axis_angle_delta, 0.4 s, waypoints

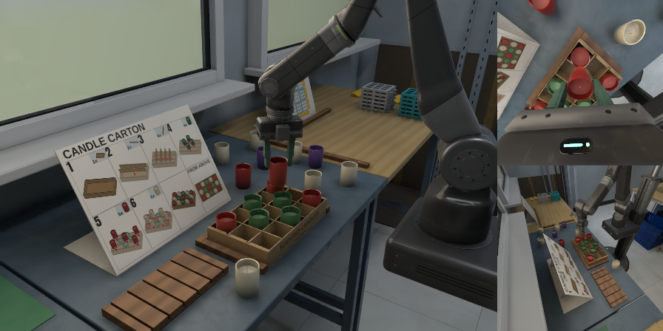R 496 54 152, 0 -1 -100, -70 -71 0, 49. Base. Camera -53 966 625, 53 -74 -41, -81 -58 1

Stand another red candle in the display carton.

position: -3.4 8.3 -0.3; rotation: 0.96 0.28 0.10 0.3; gripper: 4.0
base: 0.0 0.0 0.0
